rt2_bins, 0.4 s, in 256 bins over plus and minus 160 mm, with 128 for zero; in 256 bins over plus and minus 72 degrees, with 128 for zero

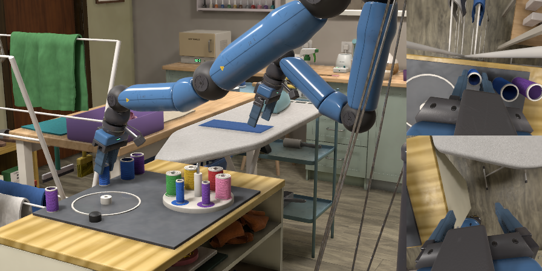R 474 -312 143, 35 -1 -94, -1 -100 0, 94. L 757 141 63, 34 -3 -94, -9 -100 0, 31. Base. Camera -383 1543 604, 48 -84 -24, -87 -50 -1

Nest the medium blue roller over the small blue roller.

0 128 128 128 128 128 128 0 107 132 163 128 128 128 179 128 128 128
